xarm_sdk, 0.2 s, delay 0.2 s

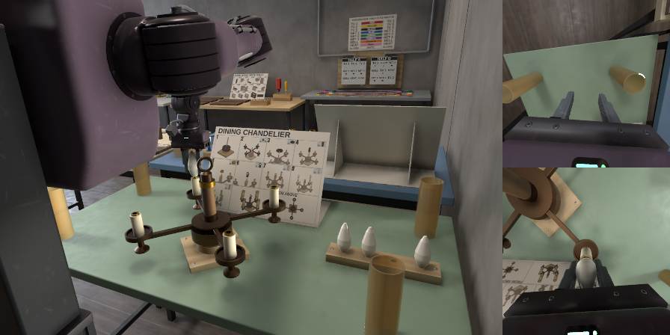R 491 50 963, 0 -1 -100, -7 100 -1, 33. L 511 406 1018, 0 0 -100, 96 -26 0, 46. Base. Camera -360 -500 1308, 87 36 -33, 37 -93 -5
right.set_servo_cartesian([490.7, 49.9, 963.0, -179.4, -0.2, -175.9])
right.set_gripper_position(256)
left.set_servo_cartesian([510.7, 405.5, 1017.9, -179.8, -0.1, 74.7])
left.set_gripper_position(358)
base.move(0.0, 0.0, 0.0)

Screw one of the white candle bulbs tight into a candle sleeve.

right.set_servo_cartesian([490.5, 49.0, 963.1, -179.3, -0.3, -175.5])
right.set_gripper_position(349)
left.set_servo_cartesian([510.6, 405.4, 1018.2, -179.8, -0.1, 74.7])
base.move(0.0, 0.1, 0.0)
